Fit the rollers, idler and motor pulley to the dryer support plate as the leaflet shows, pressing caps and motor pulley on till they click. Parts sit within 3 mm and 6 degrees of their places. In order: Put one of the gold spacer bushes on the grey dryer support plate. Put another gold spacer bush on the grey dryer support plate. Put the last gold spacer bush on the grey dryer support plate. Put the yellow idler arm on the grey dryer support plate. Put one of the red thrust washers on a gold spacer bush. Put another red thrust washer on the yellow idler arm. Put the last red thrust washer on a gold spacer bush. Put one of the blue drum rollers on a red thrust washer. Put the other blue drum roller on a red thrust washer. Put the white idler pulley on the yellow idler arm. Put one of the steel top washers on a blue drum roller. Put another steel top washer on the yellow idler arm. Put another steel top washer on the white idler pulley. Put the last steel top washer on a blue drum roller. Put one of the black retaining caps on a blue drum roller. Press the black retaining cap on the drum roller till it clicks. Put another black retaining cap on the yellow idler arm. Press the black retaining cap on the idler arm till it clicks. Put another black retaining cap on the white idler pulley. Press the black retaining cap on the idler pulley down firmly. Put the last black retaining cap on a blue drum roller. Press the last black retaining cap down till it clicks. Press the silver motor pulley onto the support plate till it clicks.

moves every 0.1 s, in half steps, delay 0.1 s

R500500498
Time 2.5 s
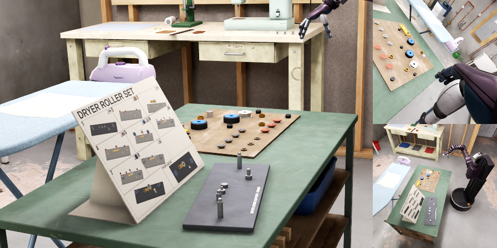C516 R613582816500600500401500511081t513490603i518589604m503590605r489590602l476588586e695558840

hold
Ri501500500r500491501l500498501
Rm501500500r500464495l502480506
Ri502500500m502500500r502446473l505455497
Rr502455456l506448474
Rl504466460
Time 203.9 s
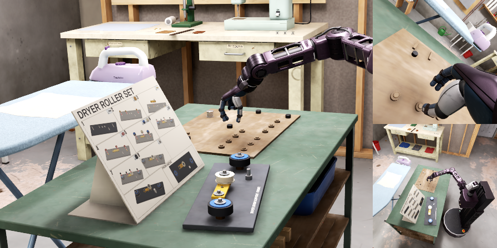C516 R530636743501600499421501562035t513515604i520563606m505563605r492534556l482533551e614576724

R500512606502522502500e463508490
R501518594502520500500
R498522572502516500500
R497528544502510500500
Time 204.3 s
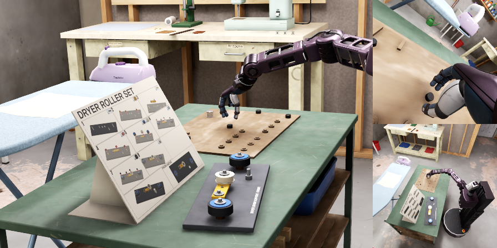C516 R530639765500600499432501573035t513516604i520563606m505563605r492534556l482533551e607577722

R499524520502506500500
R500512506
hold
hold
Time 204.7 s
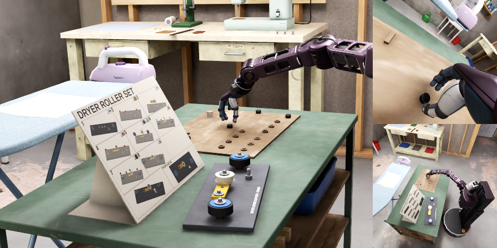C516 R530643770500600499435501576035t513516604i520563606m505563605r492534556l482533551e602581720

R502512498i500499500
R502524498
R502526498
R500516496
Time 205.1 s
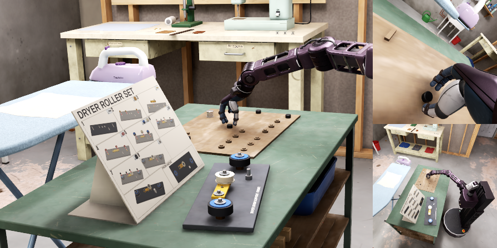C516 R530647770500600499435501576035t513516604i520563606m505563605r492534556l482533551e601582720

R500506496
R502500498
hold
hold
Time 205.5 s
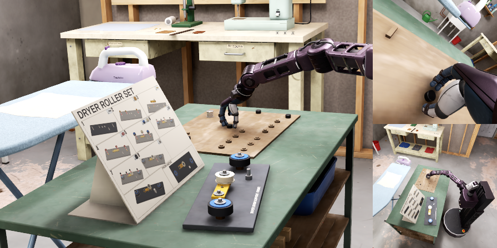C516 R530648770500600500435500576035t513516604i520563606m505563605r492534556l482533551e601583719

hold
Rt500505500i500494500m500495500
R502498496
Ri500494500m500495500
Rt500504500i500493500m500495500
Rt500504500i500494500m500495500
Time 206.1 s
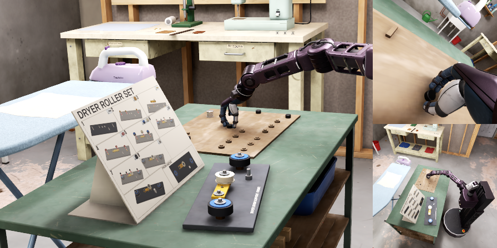C516 R530648770500600500435500576025t513520604i520557606m505558605r492534556l482533551e601583719

Rt500504500i500493500m500495500
Rt500504500i500493499m500495500
Rt500499500i500496499m500495500
Ri500499499m500495500
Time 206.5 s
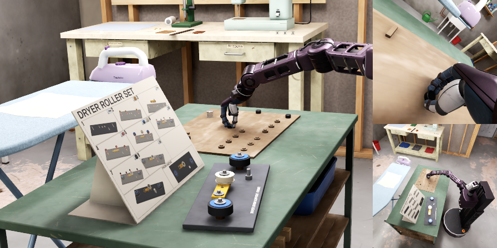C516 R530648770500600500435500576016t512523605i520550606m505552605r492534556l482533551e601583719

Rm500495500
Rt500504500i500499500m500499500
Rt501509498i499496499m500498498r500500499l500500499
Rt501514496i499494498m500497497r500500497l501500498
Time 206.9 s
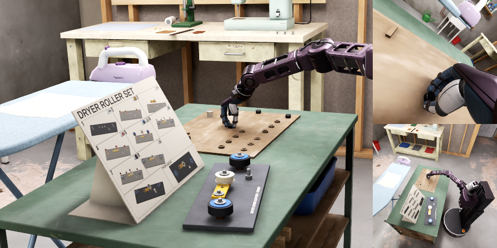C516 R530648770500600500435500576016t513521605i520550605m505549606r492534556l482533551e601583719

Rt501514496i499493498m500495497
R500488494t500509498i499495499m500496498l501500498
R501470490502498500500t500508498m500495498r500500498l501500498
R500452472500494500500i499495498r500500498
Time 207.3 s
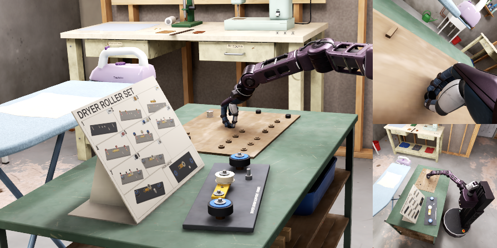C516 R530648769500600500435500576013t513524604i520549606m505550605r492534553l483533548e601583719

R499446446500488500500r500500498l500500498
R495454418500482500500
R492470395500480500500t501511497r500500498l500500498e535476510
R491482385500476500500t501512497i499495498m500495498r500500498e524484507
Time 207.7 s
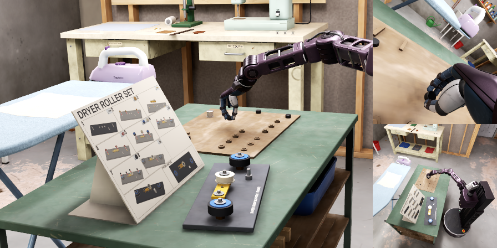C516 R529638759500600500429500571013t512523604i520548605m505549605r492533551l482533546e608577722

R491488381498476500500m500494498r500500498l500500498e514490505
R491490381498476500500i498494498r500501498l500501498e504490500
R491492381498476500500
R491492381498474500500
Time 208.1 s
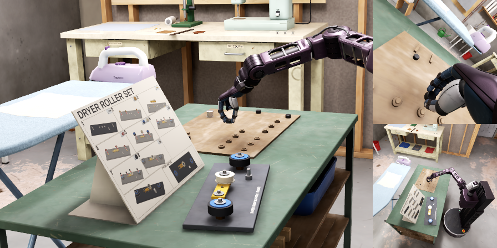C516 R527635736500600501419499558013t513523604i520548605m505549605r492533549l482533544e612574723

R489490381498474500500
R489492381500474498500i499494498r499501499l500501499
R491492381500476498500
R491490381498476500500e461484484
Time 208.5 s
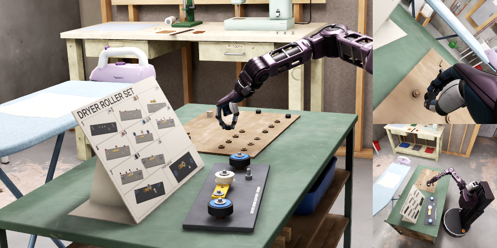C516 R524634712500600501409500542013t513523604i520548605m505549605r492534548l482534543e608573722

R491492383498476500500e459480482
R491490383500474500500
R491492381500474500500
R491492383498476500500
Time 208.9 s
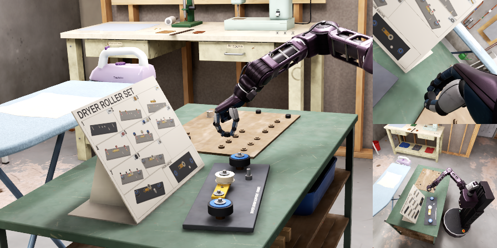C516 R522632687500600501403500526013t513523604i520548605m505549605r491535547l482535543e599570718

R491492383498476500500e440488461
R491490385500476500500e440484457
R491490383500476500500e439482448
R491492383498476500500
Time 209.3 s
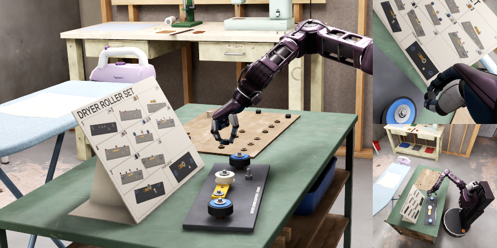C516 R520630663500600500400500508013t513523604i520548605m505549605r491535547l482535543e587567710

R491490385498476500500t500511497i499495498m499495497r500501500
R491492383500476500500t500510498m499495498
R491492385500474500500t500508498i499496499m500496498e446492431
R491492383500474500500e450490427
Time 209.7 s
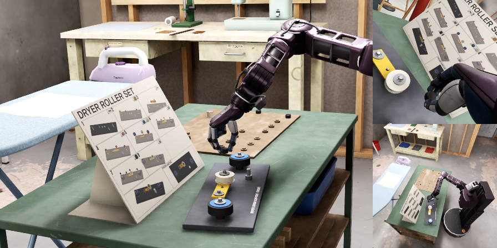C516 R517629639500600500400500491013t512523604i520548605m505549605r491536547l482535543e574565697

R491490383500476502500t501510498e454492423
R491492383500476502500t501511497i499495498m500495498e459498420
R491492385498476500500t501510498e463502418
R491494383498476500500t501511497e467504414
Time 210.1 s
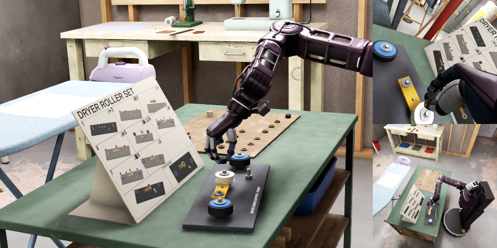C516 R515627615500600501404500473013t512523604i520548605m506549605r491536547l482535543e564564681

R491496383500476500500t501512497i499494498m499494497
R492498389500476502500
R493502403500480502500
R494510424498484502500
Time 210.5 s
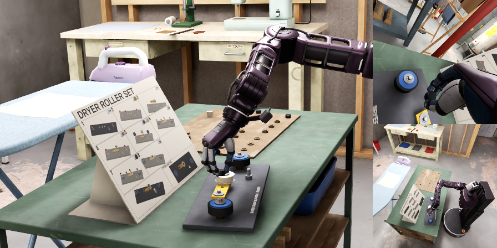C516 R513626591501600501410501457013t512523604i520548605m505549605r491536547l482535543e558565662

R497518448498490502500
R500518472500494500500
R501512488t501510497i499496498m500496498
Rt501509498i500497499m500497499
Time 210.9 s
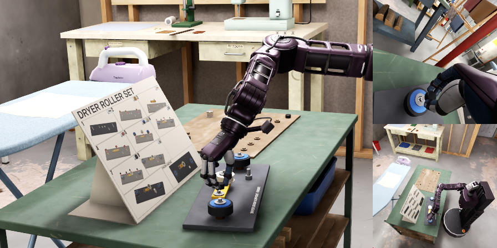C516 R512629579501600500414501449013t512523604i520548605m505549605r491536547l482535543e556570652

hold
Rt500508498m500496499
Ri499496499
hold
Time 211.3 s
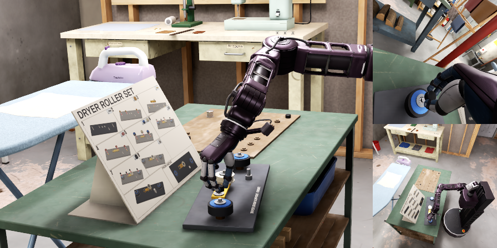C516 R512630579501600500414501449013t512524604i521549605m505550605r491536547l482535543e556570652

hold
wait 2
R502500502
hold
hold
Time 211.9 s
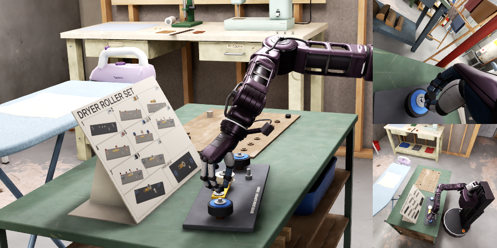C516 R512630579500600500414501449013t512523604i520549605m505550606r491536547l482535543e556570652

hold
R500508498502500502500
R500516496
R500518496504500500500e498518494
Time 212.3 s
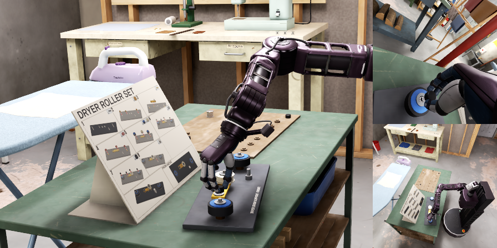C516 R511631579500600501414500449013t512523604i520549605m505550606r491536547l482535543e556570652

R500514498504500500500e498522498
R502512498e498522500
R502512500e498522502
R502512498e498522500
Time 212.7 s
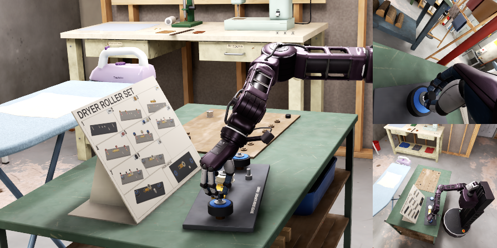C516 R511635579500600503414501449013t512523604i520549605m505550606r491536547l482535543e555575651

R500510500e500518504
R502506498e500512502
Re500504500
hold
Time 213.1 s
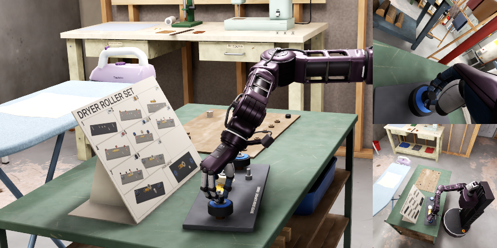C516 R511636579500600503414501449013t512523604i520548605m505550606r491536547l482535543e555578652

hold
hold
Rt501504499i499498499m500498499
Rt501500500i500499500m500499500
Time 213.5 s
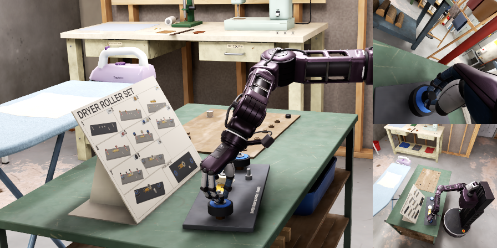C516 R511636579500600503414501449013t512523604i520548605m505550606r491536547l482535543e555578652

Rt500498500i500502500m500502500
Rt500496500i500504500m500505500
Rt500490500i501514500m500514500r500500501l500500501
Rt500492500i500513500r500497503l500498504
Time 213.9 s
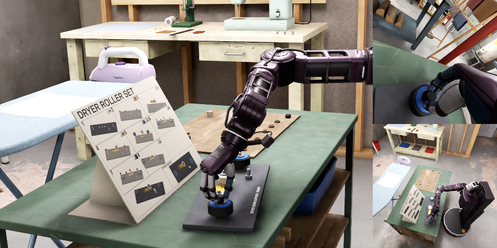C516 R511636579500600503414501449019t512520604i520551605m505553606r491536547l482535543e555578652

Rt500497500m500508500r500498505l500499503
Rr500499503l501499505
Rr500500502
Rt500501500r500500502l501499503
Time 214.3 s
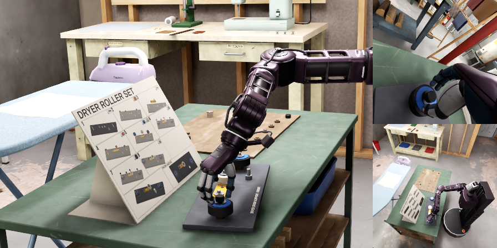C516 R511636579500600503414501449035t512515604i520563605m505563606r491534551l482533547e555578652

R500492500498500500500l500499502
R500478500496500500500r500500502l500500501
R496474498496500500500r500500502l500500501
R488482495e500502498
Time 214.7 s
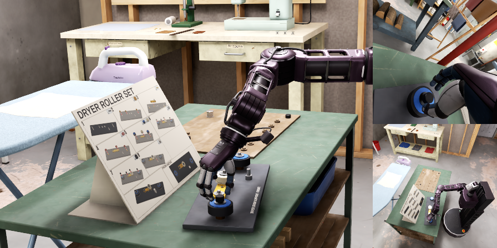C516 R511634579500600501414500449035t512516604i520563605m505563606r491534553l482533549e555577653

R480492491498500500500r500500502e499518490
R475500489
R479504489
R490506493
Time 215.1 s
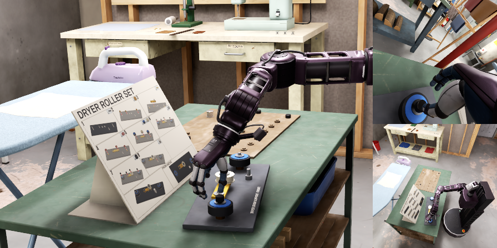C516 R507633577500600500414500449035t512516604i520563605m505563606r492533556l482533550e555579651

R500508498
R502508500
R502508500
R502512498e502544502
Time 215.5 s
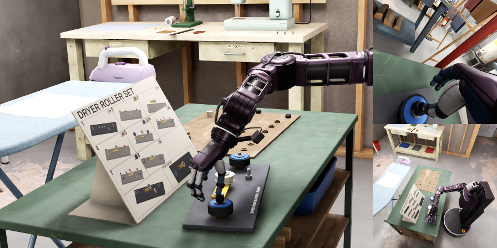C516 R506634577500600500414500449034t512516604i520563605m505563606r492533556l482533550e555581649

R500514498e502546502
hold
R500512500
Rt501500501
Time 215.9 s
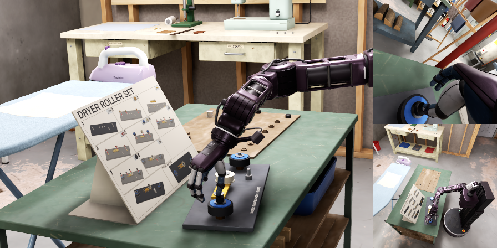C516 R506634577500600500414500449034t512516604i520563605m505563606r492533556l482533550e555586649

hold
R500510500
R500502500
R500490500t501500500
R502474508500502502500
R503460520500506502500
R501466550500514500500
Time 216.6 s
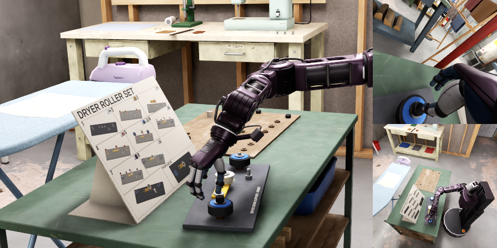C516 R506632577500600500414500449034t513516605i520563605m505563606r492533556l482533550e555584650

R499478580500524500500t499500500
R500490602500530500500
R502498612500532500500e515490585
R503504614500534500500
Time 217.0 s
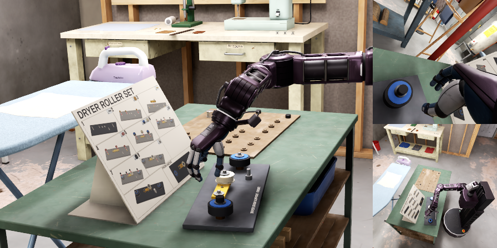C516 R506627592500600500407500463034t513516605i520563605m505563606r492533556l482533550e556582663

R503504614500534500500
R505506614502534498500
R505506614502532498500
R507506615500534498500
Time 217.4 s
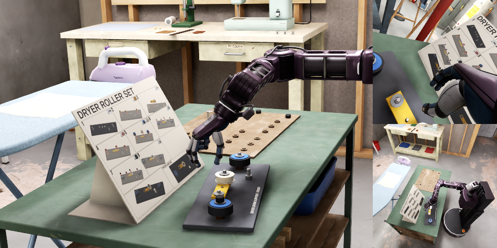C516 R506628617500600500401499487034t512516605i520563605m505563606r492533556l482533550e562581680

R507504615500534500500
R510504613502534500500
R512506613502534500500
R514506613502534498500
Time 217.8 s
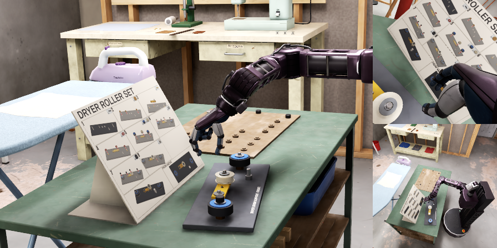C516 R508629641500600499401500511034t512516605i520563605m505563606r492533556l482533550e570583695

R514504611500532498500
R516504613500534500500
R520504611502534500500
R522504611502534500500
